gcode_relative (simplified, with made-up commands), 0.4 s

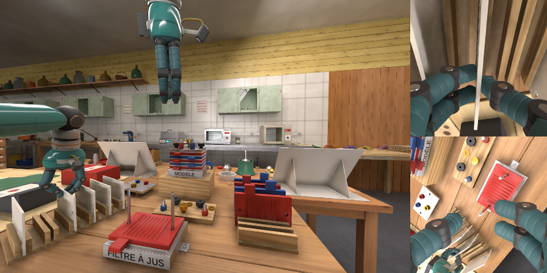R 503 85 379, 38 5 -92, -87 -31 -38, 30, tips 0 -24 145, 12 23 147, -12 23 147. L 617 450 108, 14 22 -96, -87 49 -1, 0, tips 0 8 145, 12 -7 146, -12 -7 146. Base. Head 1 1. Camera 198 1 292, 100 1 -3, 1 -100 0

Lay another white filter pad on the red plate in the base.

T1 G91 G1 X0.0 Y0.0 Z0.0 A0.0 B0.0 C0.0 S29.9
T2 G91 G1 X-0.3 Y0.0 Z29.3
